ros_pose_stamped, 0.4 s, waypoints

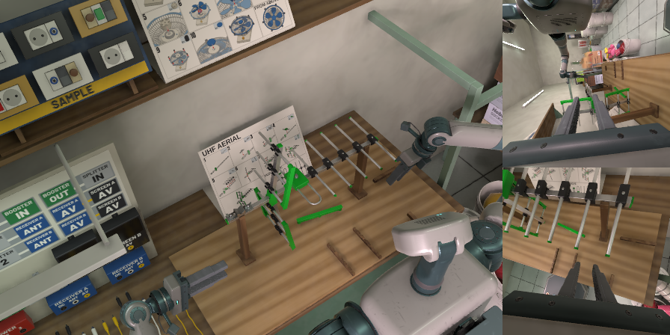R 471 -338 270, 24 25 -94, 11 -97 -24, 30. L 437 339 388, 3 -99 -16, -1 16 -99, 32. Base. Camera -243 571 1666, 57 -30 -77, -53 -85 -6
right_pose: {position: {x: 0.4712, y: -0.3381, z: 0.2703}, orientation: {x: -0.983, y: -0.038, z: -0.126, w: 0.125}}
right_gripper: {position: 0.0301}
left_pose: {position: {x: 0.4367, y: 0.3390, z: 0.3877}, orientation: {x: -0.013, y: 0.762, z: -0.648, w: 0.009}}
left_gripper: {position: 0.0324}
base: {forward: 0.0000, left: 0.0000, turn_left: 0.000}

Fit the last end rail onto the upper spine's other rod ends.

right_pose: {position: {x: 0.5116, y: -0.2923, z: 0.1743}, orientation: {x: -0.919, y: -0.180, z: -0.294, w: 0.189}}
left_pose: {position: {x: 0.4365, y: 0.3388, z: 0.3879}, orientation: {x: -0.013, y: 0.761, z: -0.648, w: 0.008}}
